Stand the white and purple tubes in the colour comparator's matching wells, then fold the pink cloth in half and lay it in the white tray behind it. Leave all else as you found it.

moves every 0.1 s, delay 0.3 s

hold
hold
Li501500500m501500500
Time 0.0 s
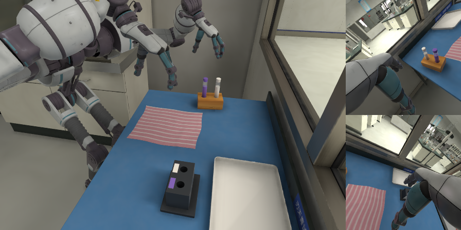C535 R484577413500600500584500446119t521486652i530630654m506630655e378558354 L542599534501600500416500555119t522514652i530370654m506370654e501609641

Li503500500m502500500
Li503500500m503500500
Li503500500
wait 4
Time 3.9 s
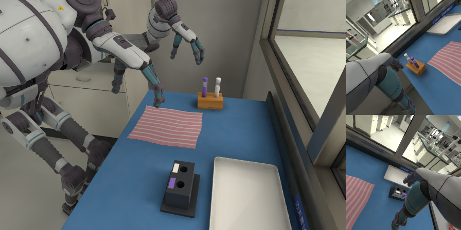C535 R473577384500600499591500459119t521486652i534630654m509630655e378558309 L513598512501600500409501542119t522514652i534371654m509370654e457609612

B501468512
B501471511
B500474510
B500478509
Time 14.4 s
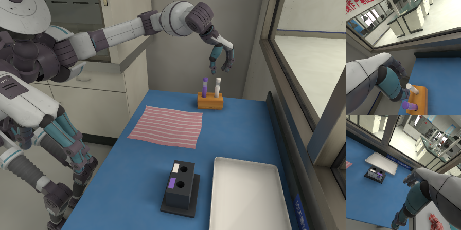C535 R441577328500600500594500466119t521486652i534630654m509630655e331571273 L551599482500600499416500445043t521474653i534410655m509410654e467569563

L501503499501486501500e505484487
L500505500501491500500
L499505500500495500500e501493496
Le500495498
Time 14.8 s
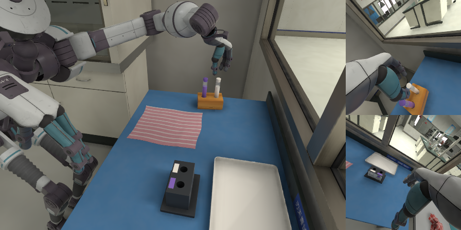C535 R441577328500600500594500466119t521486652i534630654m509630655e331571273 L551600482500600500434500425043t521474653i534410655m509410654e471566556

L500501500500499500500
hold
hold
L500499500500502500500
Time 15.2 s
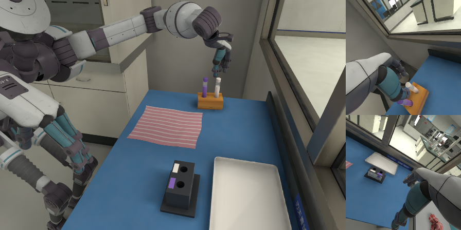C535 R441577328500600500594500466119t521486652i534630654m509630655e331571273 L551601482500600500441500419043t521474653i534410655m509410654e472563554

L500499501500504500500
L500499501500508500500
L500500500500512500500
L500500500500516500500
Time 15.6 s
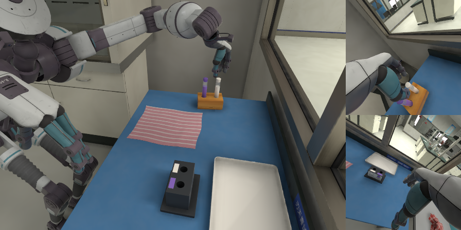C535 R441577328500600500594500466119t521486652i534630654m509630655e331571273 L551602482500600500441500419043t521474653i534410655m509410654e472562554

L500500500500518500500
L500499501499520500500
L500499501499520500500e487502519
L500499501499520500500
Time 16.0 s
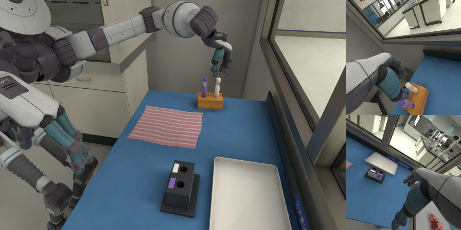C535 R441577328500600500594500466119t521486652i534630654m509630655e331571273 L551601482500600501429501430043t521474653i534410655m509410654e469563558

L500499500500520500500
L500500501500520500500
L501499501499520500500
L501499501499520500500
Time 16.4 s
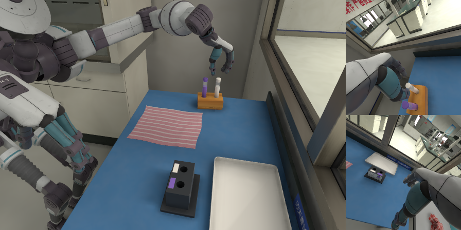C535 R441577328500600500594500466119t521486652i534630654m509630655e331571273 L551601482500600500412500453043t521474653i534410655m509410654e465565565

L500500500499520500500e488504515
L500500500499520501500
L500499500499520501500
L500500501499520500500
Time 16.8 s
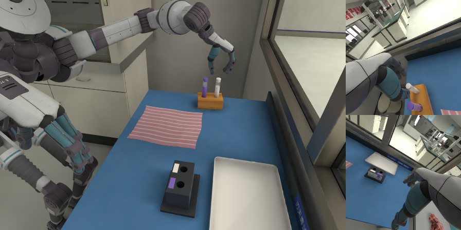C535 R441577328500600500594500466119t521486652i534630654m509630655e331571273 L551600482500600501402500480043t521474653i534410655m509410654e461567570

L500500501499520500500
L500499501499520500500
L500499500499520500500
L500499500499520501500e494501506
